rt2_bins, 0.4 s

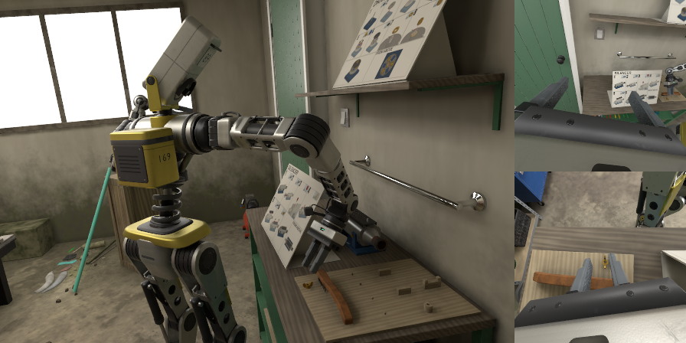R 70 -461 78, -50 34 -79, 57 82 0, 31. L 402 257 518, 51 -80 -30, -86 -49 -14, 110. Base. Camera -710 -820 552, 82 53 -21, 53 -84 -9

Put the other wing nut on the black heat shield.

0 124 133 116 128 127 139 184 128 128 128 128 128 128 0 128 128 128
